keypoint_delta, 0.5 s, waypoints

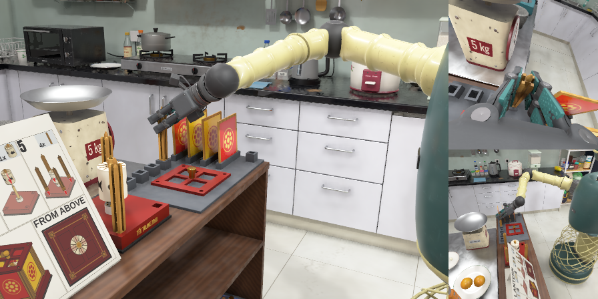R -174 326 1219, -74 57 36, 44 0 90, 17. Base. Camera 468, 0 31 95, 100 -1 0

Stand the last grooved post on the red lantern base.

R510447481497499479475499452 B499500500
